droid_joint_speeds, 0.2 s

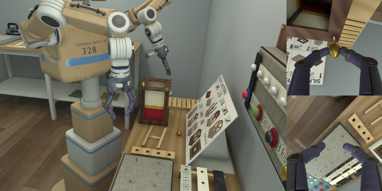R joints 120 13 -131 71 -67 38 72, 480 -238 251, -1 0 -100, 29 96 0, 36, tips 0 -26 146, 0 26 146. L joints 129 16 -117 129 -76 9 150, 358 243 255, 28 28 -92, -70 71 0, 18, tips 0 18 145, 0 -16 145. Torso joints 597. Base. Camera 988 -739 668, -57 70 -43, 77 64 3

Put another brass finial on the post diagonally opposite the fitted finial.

[-0.01, 0.01, 0.01, 0.02, 0.01, -0.02, 0.01, 0.72, 0.000, 0.000, 0.000, 0.000, 0.000, 0.000, -0.01, -0.14, -0.24, -0.03, 0.23, -0.08, 0.15, 0.98, 0.000, 0.000, 0.000, 0.000, 0.000, 0.000, 0.006, 0.000, 0.000, 0.00]
